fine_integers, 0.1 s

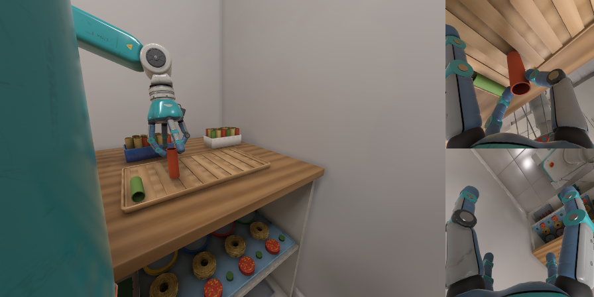R 450 -178 347, 0 0 -100, 0 100 0, 126, tips 0 -73 123, 72 0 123, 0 72 123, -72 0 123. L 269 441 97, -2 -22 -98, 99 -13 1, 24, tips 0 19 123, 91 0 113, 0 -18 123, -93 0 112. Base. Head 50 17. Camera 137 72 218, 61 74 -30, 77 -64 0
45034,-17794,34677,10,-31399,8,12610,0,-7260,12320,7240,0,12327,0,7241,12327,-7239,0,12327,26913,44104,9686,22379,19689,-2401,2403,0,1897,12307,9074,0,11323,0,-1846,12281,-9250,0,11186,0,0,0,8805,3005

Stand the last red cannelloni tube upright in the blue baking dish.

45026,-17799,34702,6,-31409,-1,12610,0,-7253,12323,7235,0,12329,0,7235,12329,-7235,0,12329,26699,44848,14066,22030,19896,-2479,2174,0,1791,12218,9418,0,11046,0,-1733,12240,-9465,0,10988,-6,0,0,8782,2993
